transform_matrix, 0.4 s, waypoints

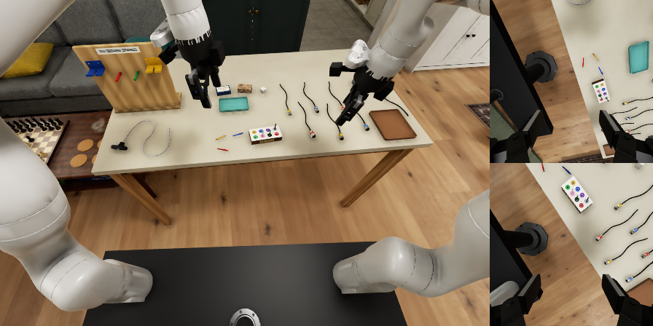R 451 -300 277, 10 13 -99, 87 -49 2, 85. L 465 69 340, -3 -14 -99, 97 -25 1, 79. Camera 14 -2 693, 54 -2 -84, -3 -100 0
right matrix: 0.485 0.869 0.098 0.451 0.860 -0.494 0.129 -0.300 0.160 0.022 -0.987 0.277; gripper: 0.085
left matrix: 0.248 0.968 -0.028 0.465 0.958 -0.250 -0.142 0.069 -0.144 0.009 -0.989 0.340; gripper: 0.079

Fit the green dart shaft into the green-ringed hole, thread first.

left matrix: 0.603 0.796 0.058 0.491 0.792 -0.589 -0.158 0.023 -0.092 0.141 -0.986 0.297; gripper: 0.060
